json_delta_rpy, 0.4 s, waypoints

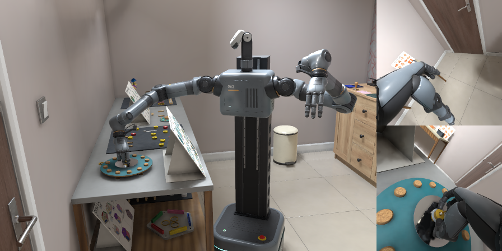R 544 -516 34, 0 -1 -100, 80 61 -1, 10, tips 16 27 107, 25 63 108, 6 44 71, -13 40 63. L 475 376 349, 0 0 -100, -100 0 0, 96, tips 17 13 122, 29 -106 123, 6 -107 125, -18 -107 121. Base. Camera 1896 460 736, -87 -39 -30, -39 92 -5

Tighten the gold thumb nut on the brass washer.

{"right": {"position": {"x": -1.5, "y": -3.6, "z": -4.0}, "rotation": {"roll": -0.3, "pitch": -0.3, "yaw": -29.9}, "grip": 0.00, "thumb": {"thumb_x": 4.0, "thumb_y": 18.1, "thumb_z": -7.3}, "index": {"index_x": -1.0, "index_y": -16.3, "index_z": -8.5}, "middle": {"middle_x": 0.0, "middle_y": 0.0, "middle_z": -4.4}, "ring": {"ring_x": 0.0, "ring_y": 0.5, "ring_z": -4.4}}, "left": {"position": {"x": 1.3, "y": -1.1, "z": -0.1}, "rotation": {"roll": 0.1, "pitch": 0.1, "yaw": 0.0}}}
